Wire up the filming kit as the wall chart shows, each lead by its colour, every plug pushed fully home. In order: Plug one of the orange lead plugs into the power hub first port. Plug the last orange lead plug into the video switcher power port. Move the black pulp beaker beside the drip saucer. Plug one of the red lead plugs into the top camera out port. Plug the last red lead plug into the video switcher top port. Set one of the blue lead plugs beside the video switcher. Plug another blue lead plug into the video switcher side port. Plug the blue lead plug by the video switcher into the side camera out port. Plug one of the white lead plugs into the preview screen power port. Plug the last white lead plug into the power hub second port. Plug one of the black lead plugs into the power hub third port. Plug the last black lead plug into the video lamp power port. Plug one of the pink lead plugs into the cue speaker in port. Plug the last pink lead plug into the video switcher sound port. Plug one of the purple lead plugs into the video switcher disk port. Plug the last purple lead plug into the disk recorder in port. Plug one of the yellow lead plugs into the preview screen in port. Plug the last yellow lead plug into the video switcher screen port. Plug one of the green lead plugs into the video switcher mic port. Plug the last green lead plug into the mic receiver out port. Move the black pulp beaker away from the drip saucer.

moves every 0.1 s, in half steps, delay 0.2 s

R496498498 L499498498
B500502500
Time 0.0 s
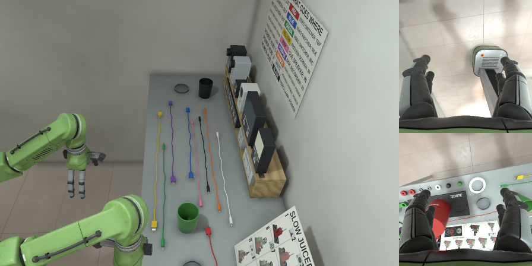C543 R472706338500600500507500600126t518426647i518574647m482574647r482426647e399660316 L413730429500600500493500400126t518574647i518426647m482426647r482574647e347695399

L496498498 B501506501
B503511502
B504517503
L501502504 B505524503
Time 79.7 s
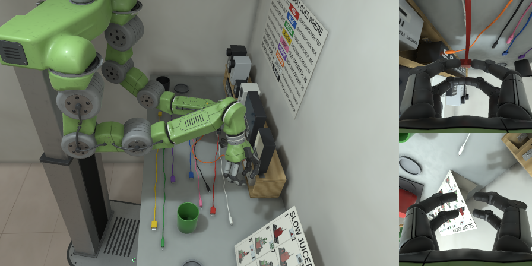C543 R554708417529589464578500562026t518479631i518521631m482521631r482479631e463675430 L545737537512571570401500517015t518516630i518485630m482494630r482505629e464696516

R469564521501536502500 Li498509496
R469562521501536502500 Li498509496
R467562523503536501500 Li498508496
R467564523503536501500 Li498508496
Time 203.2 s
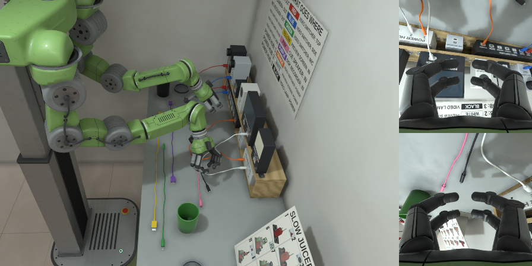C543 R529744458529587460581500558020t518482630i518518630m482518630r482482630e441690449 L535710525562577518472500596020t518518630i518482630m482482630r482518631e425687528

R501504497508518504500
R499502498505512504500
R497500499503508501500
hold
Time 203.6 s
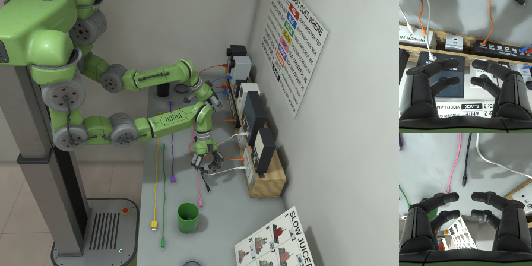C543 R529745457519590461590500544020t518482630i518518630m482518630r482482630e446687450 L535710525562577518472500596020t518518630i518482630m482482630r482518631e425687528

hold
hold
hold
hold
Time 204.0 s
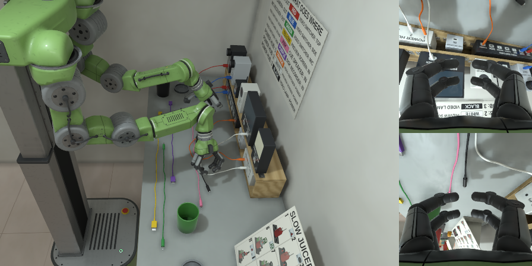C543 R529746457517591461592500540020t518482630i518518630m482518630r482482630e447687450 L535710525562577518472500596020t518518630i518482630m482482630r482518631e425687528

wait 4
R499502498497500499500
R501506497492502496500
R502514492483504492500
R504524488476504490500
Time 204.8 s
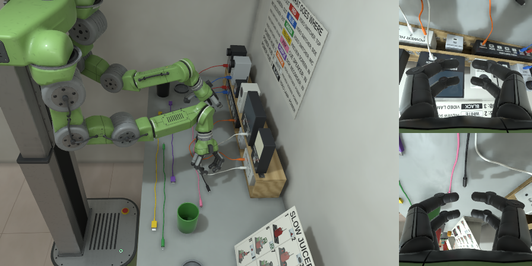C543 R529746457517590460592500540020t518482630i518518630m482518630r482482630e447687451 L535710525562577518472500596020t518518630i518482630m482482630r482518631e425687528

R503532486470506489500
R503536486467506487500
R503542486467506487500
R504544488469506487500
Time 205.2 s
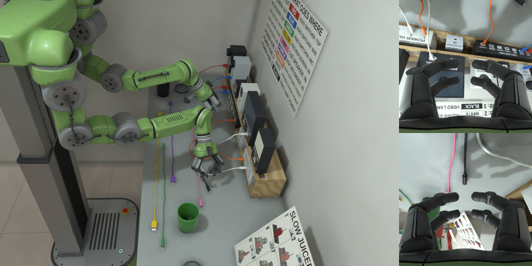C543 R530750454521582446593501537020t518482630i518518630m482518630r482482630e448689453 L535710525562577518472500596020t518518630i518482630m482482630r482518631e425687528

R502546492473504489500
R501542494480502492500t500504500i500498500m500497500r500502500
R498532497488500493500t500506500i500496500m500495500r500505500
R497520499495500496500i500496500
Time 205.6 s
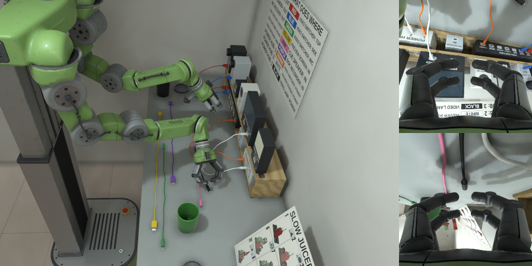C543 R531759451524565428595501533020t518482630i518518630m482518630r482482630e454691459 L535710525562577518472500596020t518518630i518482630m482482630r482518631e425687528

Rt500504500i500496500m500495500r500505500
Ri500496500m500495500r500505500
Rt500503500i500495500m500495500r500505500
Rt500498500i500501500m500495500r500505500
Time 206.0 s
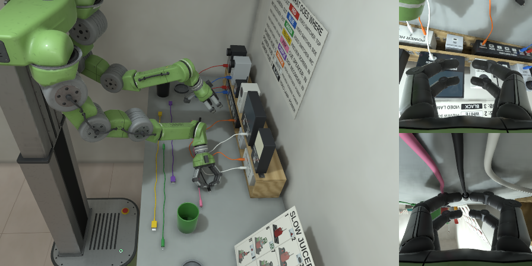C543 R531764451525560424595500532010t518488630i518514630m482513630r482487630e457691462 L535710525562577518472500596020t518518630i518482630m482482630r482518631e425687528

Ri500501500m500495500r500505500
Rm500495500r500505500
R498500497m500495500r500505500
Rm500494500r500505500
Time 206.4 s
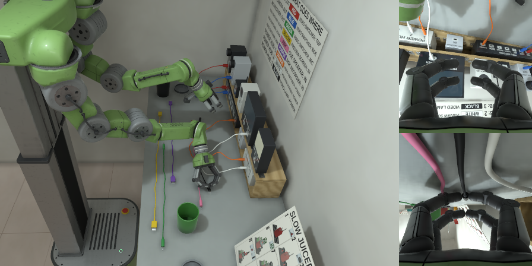C543 R531764451526560424595500532010t518487631i518513631m482507631r482492630e456691462 L535710525562577518472500596020t518518630i518482630m482482630r482518631e425687528

Rm500494499r500506499
Rt500504499i500496498m500494496r500506496
Rt500508496i500489494m500487490r500513491
R497498499t500509495i500487493m500485489r500515489
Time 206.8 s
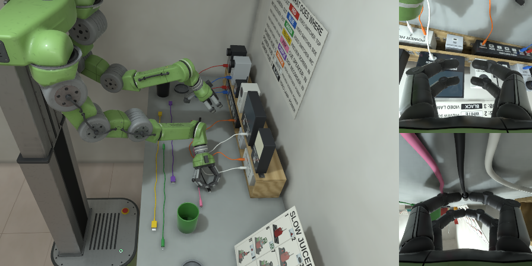C543 R531764451526560425595500532011t518487630i518514631m482505633r482493633e456691462 L535710525562577518472500596020t518518630i518482630m482482630r482518631e425687528

hold
hold
hold
R497486499t500508496 L496502501500496500500
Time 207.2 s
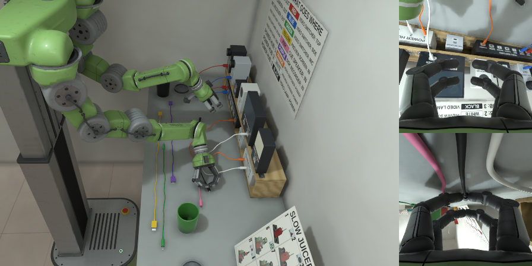C543 R531764451525560424595500532006t518489630i518512630m482505632r482494632e456691462 L535710525562577518472500596020t518518630i518482630m482482630r482518631e425687528

R493474497503502501500 L493508505499490503500
R482464488511508502500 L491518508498480504500
R470460474518514505500t500508495i500487492m500484489r500516489 L488524511498472504500
R461470461523518506500t500510494i500484491m500482487r500518487 L485530510499468506500
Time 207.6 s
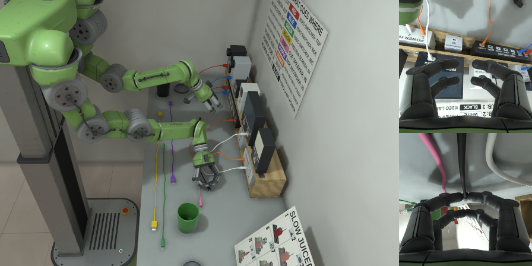C543 R531762451525561425595500532006t518489630i518512630m482505632r482494632e455691461 L535711525560577520469500595020t518518630i518482630m482482630r482518631e425687528

R456484450526522506500t500512493i500482489m500480485r500520485 L485534513497464507500
R456496446526524506500t500513492i500480487m500478483r500522483 L487536513496464508500
R458504449523522506500t500514490i500477484m500476480r500524481 L486536515495464506500
R463506457519520504500t500516488i500475482m500474478r500526479 L486534515495462506500
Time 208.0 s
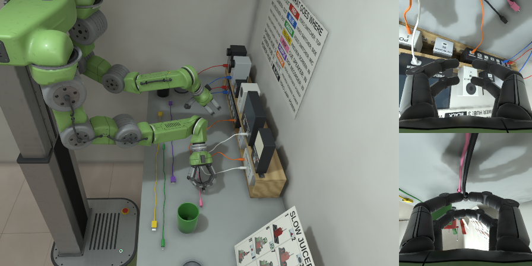C543 R523756444514573434598499520006t518490630i518512630m482504631r482495631e447692452 L532718528551580531448500585020t518518630i518482630m482482630r482518631e427686527

R472506466516516501500 L484534516495462506500
R481504476511510502500t501512491i500479486m500478483r500521484 L484534516495464506500
R487504485506506501500t501509495i500485491m500484489r500516490 L482536517493464505500
R493500493503504501500t501507496i500487493m500486491r500514492 L484536516493464505500
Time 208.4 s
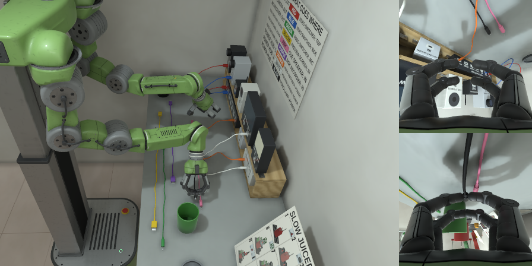C543 R516758435504583445600499507006t517490630i518512630m482504631r482495631e441692445 L529725532537584540427500568020t518518630i518482630m482482630r482518631e432685525

L484534516493464505500
L483536514493464505500
L483536514492462503500
L482534512492464503500
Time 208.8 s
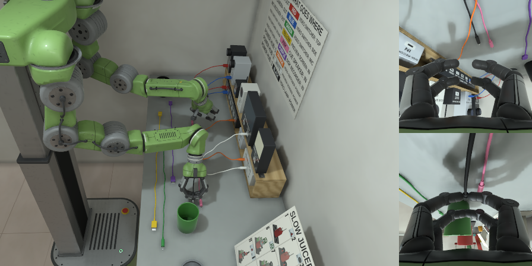C543 R514758433502585447600500504006t519490630i518512631m482505632r482495631e440692443 L525734536521587544410500543020t518518630i518482630m482482630r482518631e437684525

L482532512494466502500
L485526510494470502500
L487522509496476501500
L492514506496484501500
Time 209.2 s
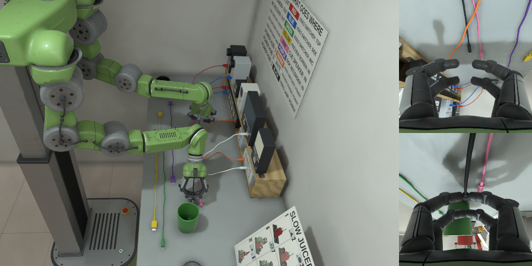C543 R514758433502585447600500503006t519490630i518512631m482505632r482495631e440692443 L522741538509589544402500521020t518518630i518482630m482482630r482518631e440684525

L493510505497490499500
hold
hold
hold
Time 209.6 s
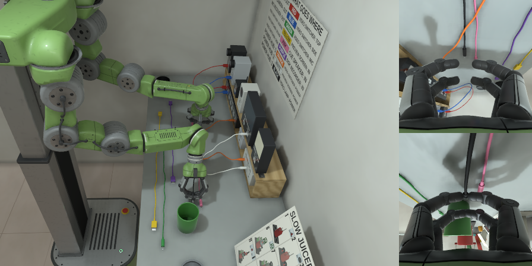C543 R514758433502585447600500503006t519490630i518512631m482505632r482495631e440692443 L520745539503591542400500507020t518518630i518482630m482482630r482518631e442683526

L497498499
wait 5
L498498501
hold
hold
hold
L498504504504500499500
L498508508509500499500
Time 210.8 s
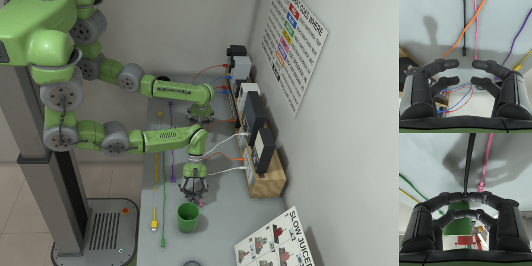C543 R514758433502585447600500503006t519490630i518512631m482505632r482495631e440692443 L520745540503591542400500507020t518518630i518482630m482482630r482518631e442683526

L500516514518498498500
L502522518525498498500
L501534523532498497500
L502538525535496498500
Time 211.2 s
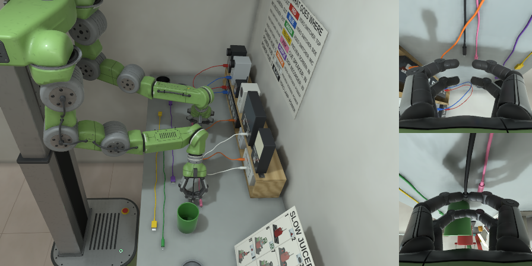C543 R514758433502585447600500503006t519490630i518512631m482505632r482495631e440692443 L520747541503588548400500506020t518518630i518482630m482482630r482518631e443684525

L501544523535496498500
Ri501488492r500514491 L502546521535498498500
Ri501488492 L501546516528500498500
Ri501488492 L500542510521500498500t500496500i500502500m500502500r500497500
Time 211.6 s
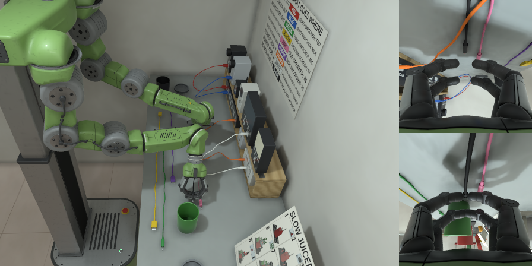C543 R514758433502585447600500504006t519490630i518512631m482505632r482495631e440692443 L521755547502573568400499504020t518518630i518482630m482482630r482518631e447688522

Ri501488493e503498501 L496530505513500498500t500494500i500505500m500505500r500495500e518514490
Ri501488493 L497518502506502498500r500495500
Ri501488493 L496508501502502499500t500497500i500505500m500505500r500495500
Ri501488493 L497502499t500498500i500505500m500505500r500495500
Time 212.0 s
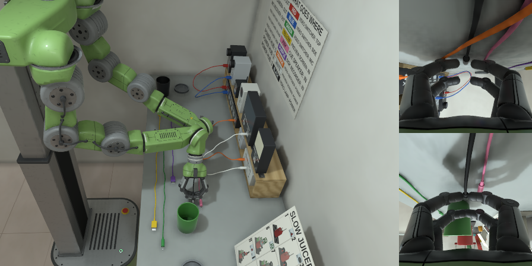C543 R514758433502585447600500504006t519490630i518512630m482505632r482495631e440692443 L522763550502561579400500503015t518514630i518483630m482483630r482516631e454690519

Ri502488493 Lt500498500i500505500m500505500r500495500
R498500501i502488493 Lt500502500i500500499m500505500r500495500
Ri502488493 Li500500499m500505500r500495500
Ri502488493 Lm500505500r500495500
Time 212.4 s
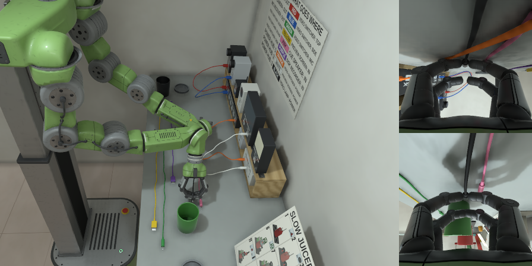C543 R514758433502585447600500503006t519490630i518512630m482505632r482495631e440692443 L522764550503560580400500503009t518512631i518487631m482489630r482510631e454691519

Ri502488493 Lm500505500r500495500
Ri502488493 Lm500505499r500494499
Ri502488493 Lm500506499
Ri502488493 Lt500496499i500505498m500506496r500493495
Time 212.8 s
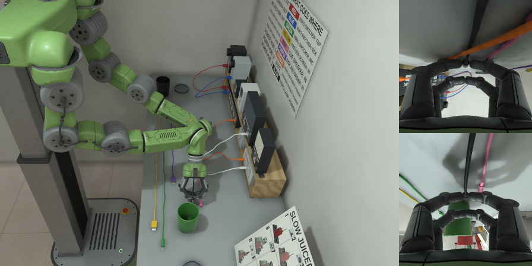C543 R514758433502585447600500503006t519490630i518512630m482505632r482495631e440692443 L522764550503561580400500503011t518514630i518487630m482493632r482506632e454691519

Ri502488493 Lt500489495i500514492m500516488r500484488
Ri502488493 Lt500484490i500523485m500524480r500476479
Ri502488493 Lt500484489i500524483m500526478r500474478
Ri502488493 Lm500526479
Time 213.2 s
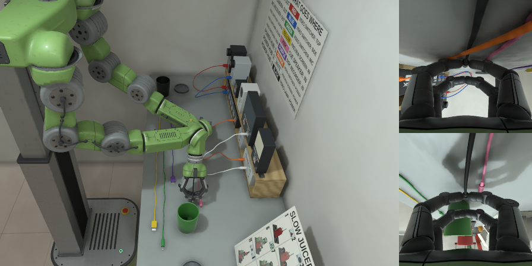C543 R514758433502585447600500503006t519490630i518512630m482505632r482495631e440692443 L522764550503561580400500503007t518511630i518488630m482494631r482505632e454691519

Ri502488493 Lm500525480
Ri502488493 Li500525483r500474479
Ri502488493 L497500502
R497498499i502488493 L497498502
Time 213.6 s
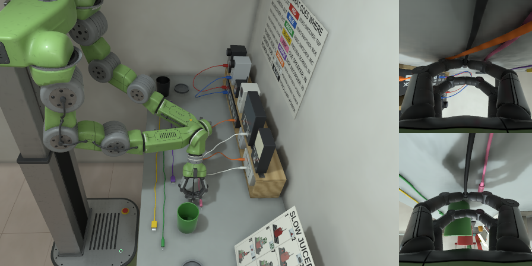C543 R514758433502585447600500503006t519490630i518512630m482505632r482495631e440692443 L522764550503561580400500503006t518510630i518488630m482495630r482505631e453691519

R490492500497500499500i502488493 L494488499
R478484500494500499500i502488493 L492476496498502501500
R458472499492500498500t499507495i502488493 L480456489491506501500
R442462496488500501500i502488493 L466438482484510501500
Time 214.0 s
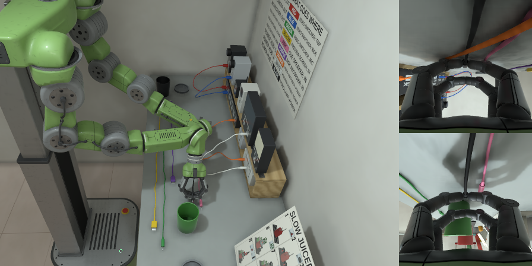C543 R513757433502584446600500504006t519490630i518512630m482505632r482495631e438692443 L522763550503561579400500504006t518510630i518488630m482495630r482504631e452691519

R430454497486500500500t500508495i502487492m500485490r500515490 L451436475478514503500
R428452498484500499500t500510494i502484490m500482487r500517488 L443442473473518504500
R437458497486502500500t500511492i502482488m500480485r500520486 L441454475472518505500
R452466497488502501500t500513491i502480486m500478483r500522484 L445462477476518507500
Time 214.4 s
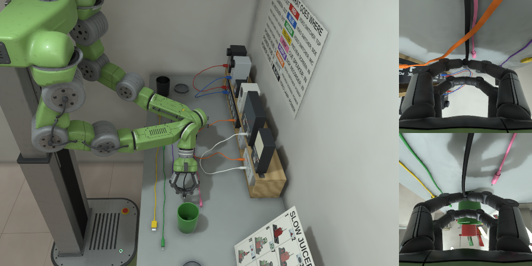C543 R503751433503580440600500504006t518490630i518512630m482505632r482495631e430691441 L516753546508569572401500511006t518510630i518488630m482495630r482504631e439691522

R469478497491500501500t500514490i502477484m500476480r500524481 L458472481480516506500
R482488498494500502500t501516489i502475482m500474478r500526479 L467482484485512506500
R490494500t501514490i502477484m500476481r500524482 L476488490489508505500
Rt500511493i502482489m500481486r500519487 L483492492492504503500
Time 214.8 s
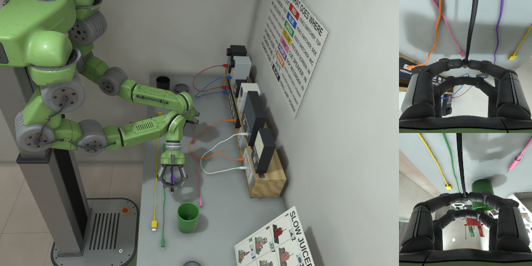C543 R492743432503575434600499504006t518490630i518512630m482505631r482495631e421688439 L504744540515582555403500526006t518510630i518488630m482495630r482504631e420689528

Rt500507496i502488493m500486491r500513492
Ri502488493 L494498499
Rt500507495i502488492
Ri502488492r500514491
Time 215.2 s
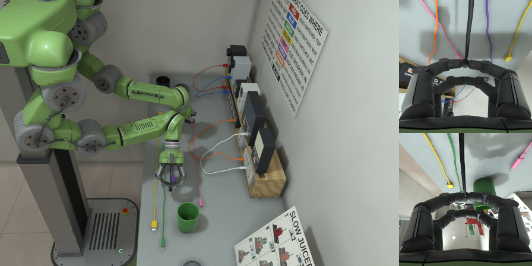C543 R491742432503574433600500504006t518490630i518512631m482505631r482495631e421688439 L501743538515585551404500529006t518510630i518488630m482495630r482504631e418688528

Ri502488492
Ri502488492
Rt500507496i502489493r500513492 L500500500500502500500
R504500502499496498500i502489494m500487492 L506500498500506500500t501485490i500523484m500524482r500476481
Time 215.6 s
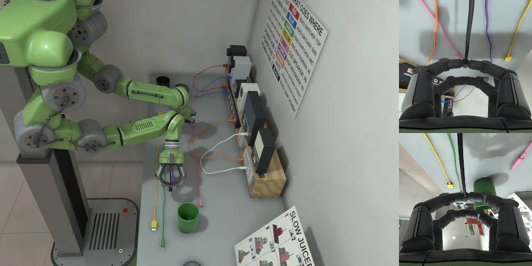C543 R491742432503574433600500504006t518489630i518512630m482505632r482495631e421688439 L501743539515585551404500528006t518510630i518488630m482495630r482504631e418688528

R511502505499490498500t500506496i502490494r500512492 L514502495500508500500t501486491i500522485m500523483r500477483
R522502511499482498500i502490494m500488492r500512493 L529504490498516501500t501487491i500521486m500522484
R533504516498474497500i502490494r500511493 L546506483496524501500r500478484
R540506519498466494500t500506497i502491495 L557506478496532501500i500520487m500522485
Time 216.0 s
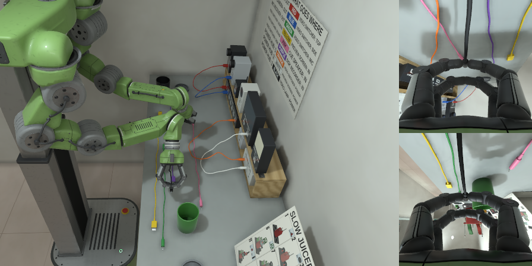C543 R493743432506574433600499509006t518489630i518512630m482505632r482495631e421689439 L504744538517585550406499533006t518510630i518488630m482495630r482504631e420689528

R542508519497464492500t500507496i502489493m500486491r500513492 L562508477496534501500m500521485
R544506521497462492500t501508495i502487492m500485489r500515490 L564510476496536501500
R545506523497462492500t501509494i502485491m500483488r500517489 L564508476496536501500
R546506522500462493500t500511493i502484489m500481486r500518487 L564508476496536501500
